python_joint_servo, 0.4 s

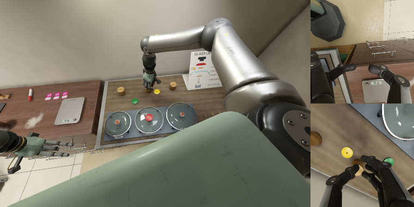R joints 93 28 -111 81 -70 6 29, 589 -185 139, 0 1 -100, -42 91 1, 14, tips 0 -16 145, 23 5 147, 0 15 146, -23 4 147. L joints 106 82 -122 117 -75 -6 9, 383 442 157, 0 0 -100, 42 91 0, 27, tips 0 23 129, 23 -102 130, 0 -21 130, -23 -103 129. Torso joints 822. Base. Camera 115 -25 735, 47 -20 -86, -38 -92 0
right.servo_j([1.616, 0.486, -1.944, 1.413, -1.220, 0.096, 0.505])
right.gripper.move(0.014)
right.move_thumb(0.000, -0.016, 0.145)
right.move_index(0.023, 0.005, 0.147)
right.move_middle(0.000, 0.015, 0.146)
right.move_ring(-0.023, 0.004, 0.147)
left.servo_j([1.856, 1.437, -2.128, 2.046, -1.304, -0.097, 0.154])
left.gripper.move(0.027)
left.move_thumb(0.000, 0.023, 0.129)
left.move_index(0.023, -0.102, 0.130)
left.move_middle(0.000, -0.021, 0.130)
left.move_ring(-0.023, -0.103, 0.129)
torso.move(0.822)
base.move(0.000, 0.000, 0.000)

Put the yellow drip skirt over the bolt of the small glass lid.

right.servo_j([1.613, 0.507, -1.948, 1.440, -1.214, 0.086, 0.492])
right.gripper.move(0.009)
right.move_index(0.023, 0.014, 0.147)
right.move_middle(0.000, 0.014, 0.147)
right.move_ring(-0.023, 0.015, 0.147)
left.servo_j([1.856, 1.437, -2.128, 2.048, -1.305, -0.097, 0.156])
left.move_index(0.023, -0.103, 0.129)
left.move_middle(0.000, -0.022, 0.130)
left.move_ring(-0.023, -0.102, 0.129)
